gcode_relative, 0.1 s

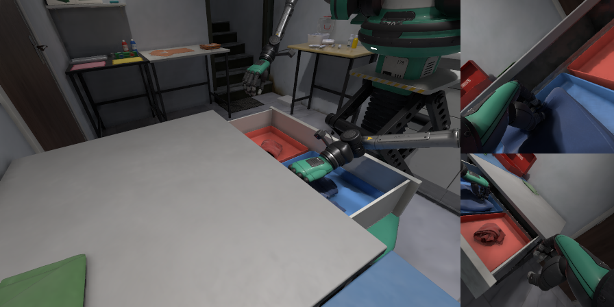R 384 -316 186, 20 10 -97, 87 45 23, 35, tips 15 22 124, 21 72 125, 4 72 125, -13 73 121, -28 75 109. L 503 124 34, 41 -3 -91, -91 7 -41, 3, tips 16 -35 125, 21 -53 126, 2 -52 127, -13 -48 122, -28 -49 109. Base. Camera 811 483 487, -28 -77 -57, -93 37 -5

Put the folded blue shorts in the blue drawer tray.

T2 G91 G1 X0.0 Y0.0 Z0.0 A0.0 B0.0 C0.0 S0.0
T2 M100 (thumb) -2.0 13.0 6.5
T2 M100 (index) 1.1 -11.4 4.3
T2 M100 (middle) -1.0 -8.8 2.4
T2 M100 (ring) -0.5 -7.2 0.6
T2 M100 (little) -0.5 -5.5 0.5
